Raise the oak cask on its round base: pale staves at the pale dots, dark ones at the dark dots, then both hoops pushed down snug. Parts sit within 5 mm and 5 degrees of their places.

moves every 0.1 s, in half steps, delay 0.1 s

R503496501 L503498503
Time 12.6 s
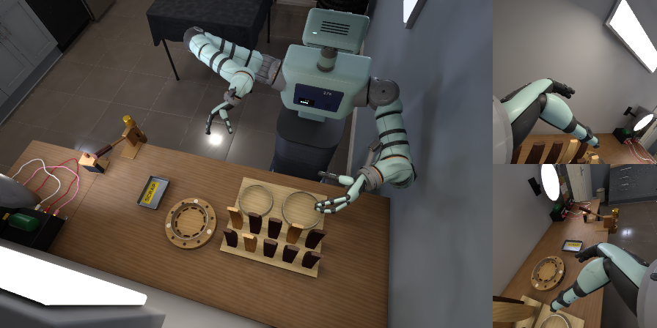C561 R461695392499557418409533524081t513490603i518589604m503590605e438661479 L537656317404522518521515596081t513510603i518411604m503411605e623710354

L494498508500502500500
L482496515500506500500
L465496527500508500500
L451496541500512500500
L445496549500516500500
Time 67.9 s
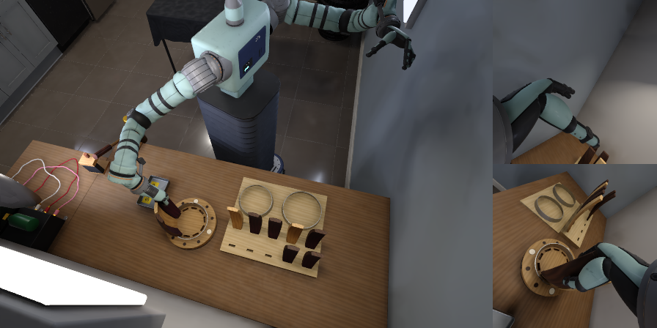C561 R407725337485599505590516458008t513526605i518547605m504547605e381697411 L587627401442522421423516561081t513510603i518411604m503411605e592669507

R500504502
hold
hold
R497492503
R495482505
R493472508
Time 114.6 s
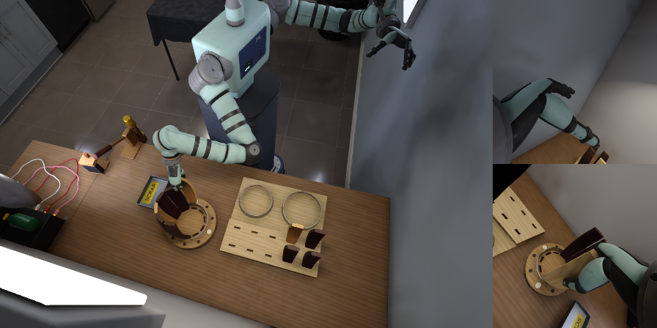C561 R427717349505599514489514402008t512525604i517546605m503546605e489700373 L588627401442522421423516561081t513510603i518411604m503411605e592669507

R498504490
R498508490
R497512495
R498516500
R498518502
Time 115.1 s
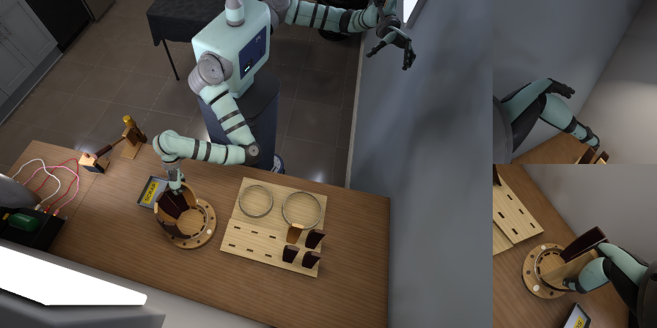C561 R427721347505599514489514402008t512525604i517546605m503546605e488704375 L588627401442522421423516561081t513510603i518411604m503411605e592669507

R498514502
R498510502
R500506502
R500504502
R498502502
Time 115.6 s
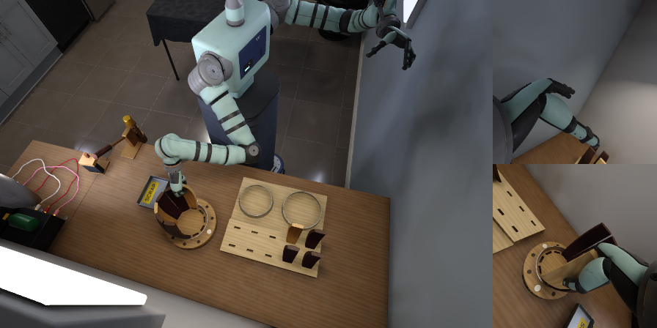C561 R427724347505599514489514402008t512525604i517546605m503546605e488707378 L588627401442522421423516561081t513510603i518411604m503411605e592669507

R498502502
R499502504
R499500504
hold
hold
R498504502
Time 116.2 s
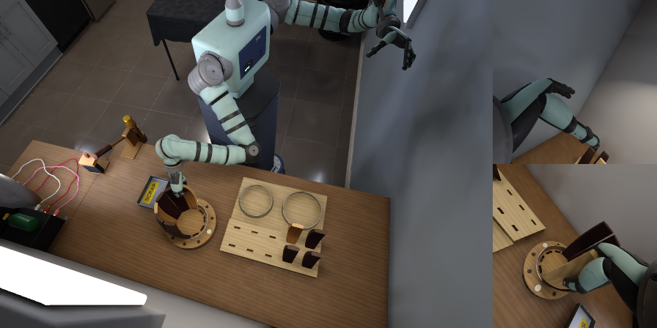C561 R427725347504599514489514402008t512525604i517546605m503546605e488708379 L588627401442522421423516561081t513510603i518411604m503411605e592669507

R498510502
R500512502
R500512502
R498508502
R498504502t500510497i500493497m500496498
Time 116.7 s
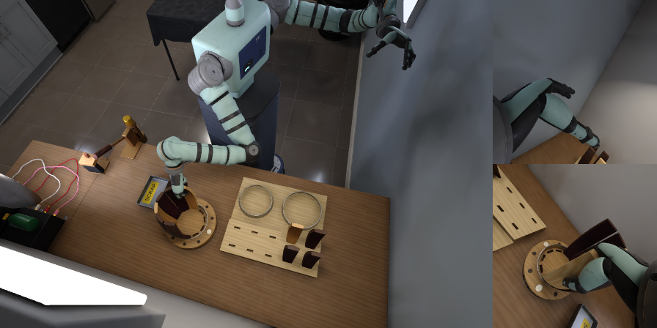C561 R427729347504599514489514402008t512525604i517546605m503546605e488711381 L588627401442522421423516561081t513510603i518411604m503411605e592669507

Rt500503499i500498499m500499499
Rt500499500i500501500m500501500
Rt500499500i500501500m500502500
Rt500498500i500502500m500502500
Rt500498500i500502500m500503500
Rt500495500i500507500m500507500
Rt500492500i500513500m500512500
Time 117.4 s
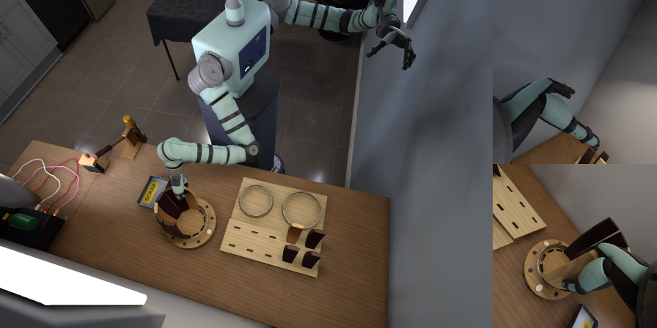C561 R427730347504599514489514402014t512522604i517549606m503549605e488711382 L588627401442522421423516561081t513510603i518411604m503411605e592669507

Rt500495500i500511500
Rt501498500
Rt501501500
hold
Rt500501500
hold
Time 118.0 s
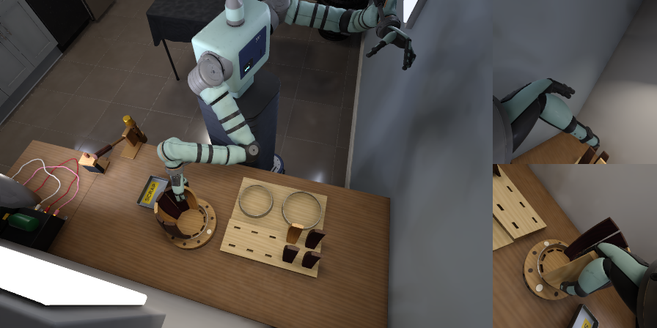C561 R427730347504599514489514402030t513518604i517561606m503561605e488711381 L588627401442522421423516561081t513510603i518411604m503411605e592669507

hold
R498476500t500498500i501502500m501502500
R498452498
R500430498
R499418496i500501500m500501500
R506430491
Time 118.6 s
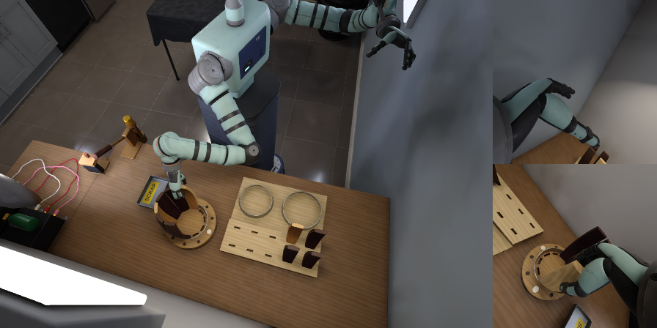C561 R427716346504599513489514402034t513516604i518562606m504562605e488700372 L588627401442522421423516561081t513510603i518411604m503411605e592669507

R521448485e520458488
R549456471500502500500
R576462455
R593476445500504500500
R600490442500504500500
